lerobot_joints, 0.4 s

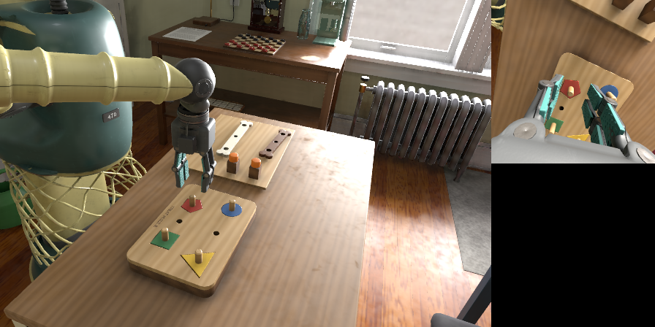R joints 124 42 66 119 112 79 -40, 616 -115 105, 0 0 -100, 94 33 0, 46. Torso joints 425. Camera 1048 -632 597, -42 72 -55, 84 54 6
{"j1.pos": 124.1, "j2.pos": 42.0, "j3.pos": 65.7, "j4.pos": 118.9, "j5.pos": 111.8, "j6.pos": 78.5, "j7.pos": -40.0, "grip.pos": 41, "t1.pos": 424.9}

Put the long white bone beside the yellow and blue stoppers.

{"j1.pos": 124.5, "j2.pos": 33.2, "j3.pos": 69.1, "j4.pos": 118.9, "j5.pos": 115.0, "j6.pos": 76.6, "j7.pos": -30.1, "grip.pos": 41, "t1.pos": 424.2}
